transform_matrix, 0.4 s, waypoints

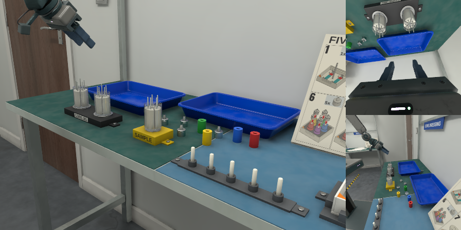R 494 205 227, 69 20 -70, -24 97 4, 50. Base. Camera 210 -678 304, 53 79 -31, 83 -56 2
matrix: -0.683 -0.237 0.691 0.494 -0.136 0.971 0.199 0.205 -0.718 0.042 -0.695 0.227; gripper: 0.050
base: 0.000 0.000 0.000

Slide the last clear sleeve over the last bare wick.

matrix: -0.683 -0.228 0.694 0.494 -0.129 0.973 0.193 0.213 -0.719 0.043 -0.694 0.224
